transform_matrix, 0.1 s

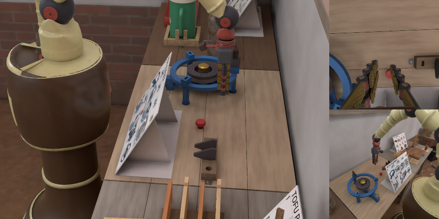R 592 -268 172, 1 2 -100, -33 -94 -2, 27. Base. Camera 35 -1793 1130, 18 82 -55, 97 -22 -1
matrix: 0.944 -0.330 0.008 0.592 -0.330 -0.944 0.017 -0.268 0.002 -0.019 -1.000 0.172; gripper: 0.027
base: 0.000 0.000 0.000

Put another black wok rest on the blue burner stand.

matrix: 0.944 -0.331 0.006 0.566 -0.331 -0.944 0.009 -0.313 0.002 -0.011 -1.000 0.160
